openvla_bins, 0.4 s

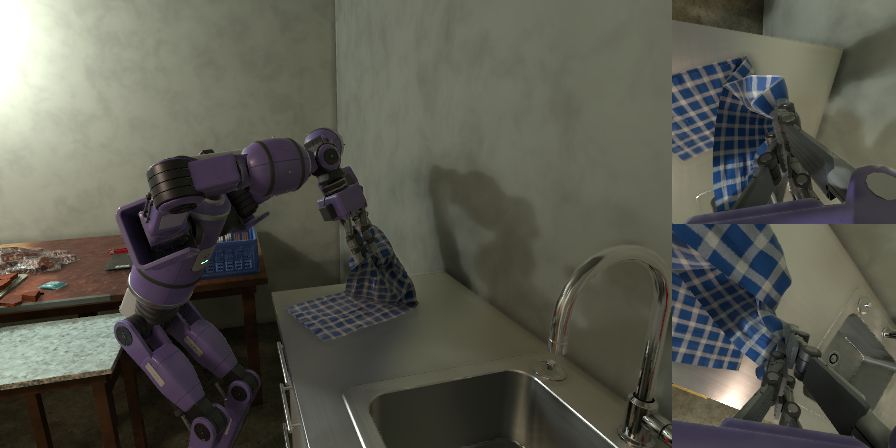R 70 69 1016, 41 90 16, 59 -13 -79, 0. L 74 -8 1233, 51 84 18, 74 -54 41, 0. Camera 1463, -2 -97 -26

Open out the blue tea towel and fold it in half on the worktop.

161 101 104 104 67 80 0 130 95 133 133 133 105 0
